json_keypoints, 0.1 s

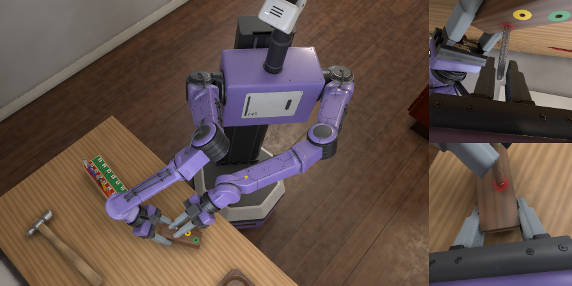R 508 -381 24, 23 67 -70, 95 -32 0, 49. L 526 -357 112, 36 -77 -53, 91 42 0, 20. Camera 904 -348 1280, -50 10 -86, 10 99 6
{"right": {"points": [479.7, -462.1, 108.6, 474.9, -370.3, 24.2, 540.2, -392.7, 24.3]}, "left": {"points": [482.2, -264.2, 174.6, 543.6, -348.2, 111.6, 507.5, -365.1, 111.5]}}

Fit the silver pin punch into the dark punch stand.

{"right": {"points": [479.8, -462.5, 108.3, 479.8, -372.1, 24.1, 535.4, -391.2, 24.2]}, "left": {"points": [482.1, -264.5, 174.5, 534.7, -352.6, 111.4, 516.2, -361.2, 111.4]}}
